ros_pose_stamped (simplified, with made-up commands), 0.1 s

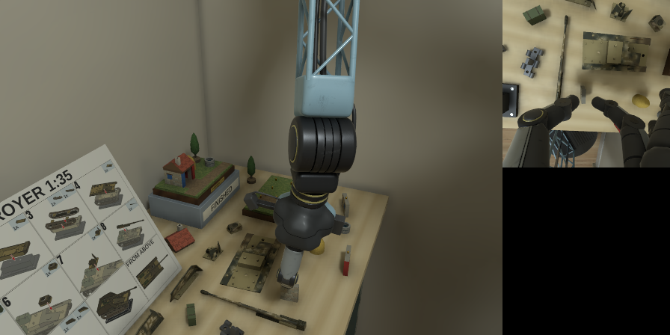R 290 473 78, 18 8 -98, 88 -45 13, 21, tips 0 -25 175, 30 123 158, 0 20 177, -30 123 158. Camera -302 631 610, 88 -13 -47, -15 -99 -1
pose: {position: {x: 0.2903, y: 0.4727, z: 0.0780}, orientation: {x: 0.847, y: 0.522, z: 0.100, w: 0.014}}
gripper: {position: 0.0214}
thumb: {thumb_x: 0.0000, thumb_y: -0.0247, thumb_z: 0.1753}
index: {index_x: 0.0303, index_y: 0.1226, index_z: 0.1581}
middle: {middle_x: 0.0000, middle_y: 0.0200, middle_z: 0.1774}
ring: {ring_x: -0.0303, ring_y: 0.1226, ring_z: 0.1581}

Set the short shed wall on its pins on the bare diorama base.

pose: {position: {x: 0.2892, y: 0.4731, z: 0.0560}, orientation: {x: 0.845, y: 0.525, z: 0.101, w: 0.014}}
gripper: {position: 0.0235}
thumb: {thumb_x: 0.0000, thumb_y: -0.0247, thumb_z: 0.1763}
index: {index_x: 0.0303, index_y: 0.1238, index_z: 0.1568}
middle: {middle_x: 0.0000, middle_y: 0.0226, middle_z: 0.1782}
ring: {ring_x: -0.0303, ring_y: 0.1238, ring_z: 0.1568}
